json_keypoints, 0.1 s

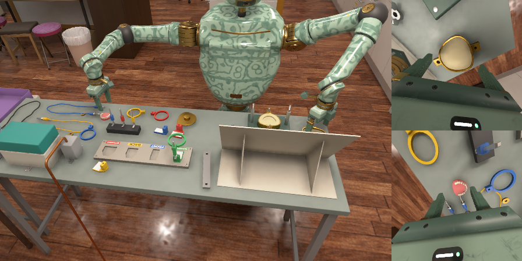R 377 -603 81, -1 1 -100, 99 -16 -1, 62. L 414 346 62, -1 0 -100, -71 70 1, 110. Base. Camera 1342 30 855, -72 -15 -67, -17 98 -4
{"right": {"points": [378.4, -604.5, 201.2, 336.8, -596.8, 81.7, 417.4, -609.7, 80.7]}, "left": {"points": [415.2, 345.4, 181.6, 368.2, 391.6, 62.1, 460.6, 300.2, 61.1]}, "base": [0.0, 0.0, 0.000]}

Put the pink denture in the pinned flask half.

{"right": {"points": [377.6, -613.7, 170.8, 335.8, -608.8, 51.3, 416.8, -618.6, 50.4]}, "left": {"points": [415.6, 345.8, 181.3, 368.5, 392.0, 61.8, 460.9, 300.7, 60.7]}}
